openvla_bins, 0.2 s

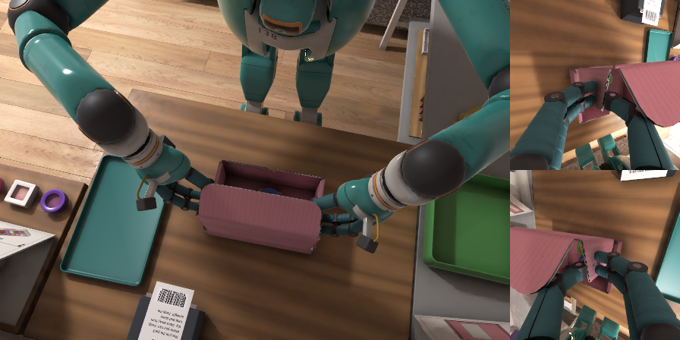R -99 53 669, 43 53 73, -89 15 42, 0, tips 0 -9 146, 12 6 146, -12 6 145. L 121 91 652, -44 40 81, -87 -41 -27, 0, tips 0 11 146, 12 -4 146, -12 -4 145. Base. Camera 817, -1 -39 -92

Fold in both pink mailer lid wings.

134 125 132 117 148 157 0 128 128 127 128 129 129 128 128 128 124 123 133 119 103 101 0 128 127 128 128 128 129 128 127 129 128 128 128
